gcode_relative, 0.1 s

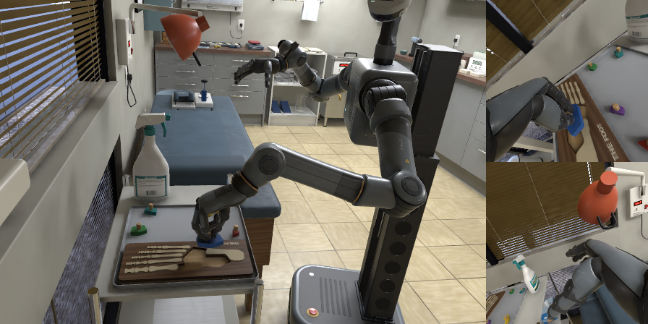R 479 -45 1130, 24 81 -54, 97 -17 17, 96, tips 17 -13 122, 29 106 124, 6 107 125, -18 107 121. L 485 593 899, 8 2 -100, -93 -35 -8, 1, tips 17 -37 123, 24 -55 125, 6 -55 125, -13 -42 57. Camera 333 1336 1414, 10 -91 -40, -99 -14 6

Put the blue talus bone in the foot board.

T2 G91 G1 X-5.9 Y6.2 Z-5.1 A0.0 B-0.2 C1.8 S0.0
